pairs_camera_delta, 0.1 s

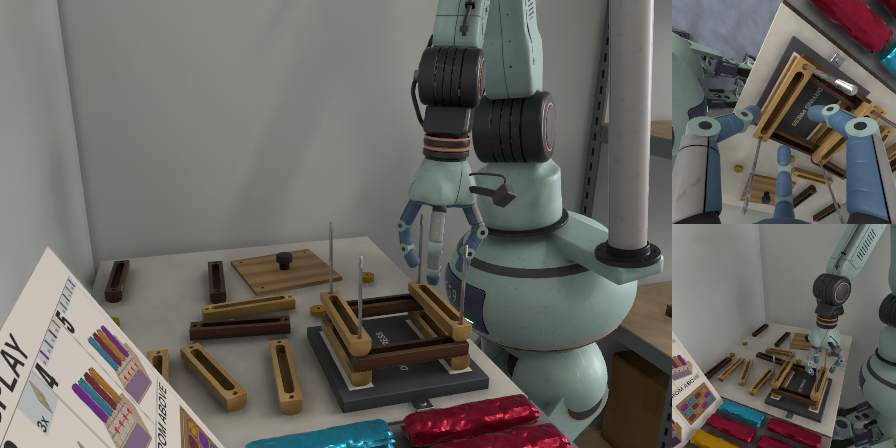R 139 56 813, -3 96 28, -96 5 -27, 60, tips 0 -38 147, 33 20 147, -32 19 147. Base. Camera 444, 0 -95 -31

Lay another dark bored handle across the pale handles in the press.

position x=-4 y=-53 z=-16 rotation rx=+0.2 ry=+0.0 rz=-0.1 grip=-4 thumb thumb_x=+0 thumb_y=+1 thumb_z=+0 index index_x=-2 index_y=-2 index_z=+0 middle middle_x=+1 middle_y=-1 middle_z=+0 | base forward=+0 left=+0 turn_left=+0.0
